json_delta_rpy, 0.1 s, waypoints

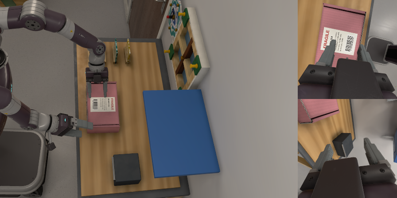R 472 -129 1045, 88 6 -48, 48 4 88, 80. L 518 67 997, 9 -54 -84, -100 -9 -4, 57. Base. Camera 489 -639 2265, 18 47 -86, 98 -3 19

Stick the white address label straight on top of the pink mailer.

{"right": {"position": {"x": 0.2, "y": 0.2, "z": -0.3}, "rotation": {"roll": 0.1, "pitch": -0.5, "yaw": 0.1}}, "left": {"position": {"x": -18.7, "y": 40.6, "z": 40.0}, "rotation": {"roll": 0.2, "pitch": -4.0, "yaw": 0.0}, "grip": 0.76}, "base": {"forward": 0.1, "left": 0.4, "turn_left": 0.0}}
